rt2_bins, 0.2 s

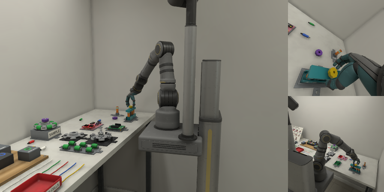R 354 -287 99, -1 0 -100, 81 -59 -1, 43, tips 13 11 104, 20 67 105, 5 67 105. Base. Camera -125 1271 436, 24 -96 -16, -97 -24 0

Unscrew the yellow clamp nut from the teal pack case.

0 128 129 128 129 128 98 118 128 128 128 128 128 128 128 128 128 128 128 128
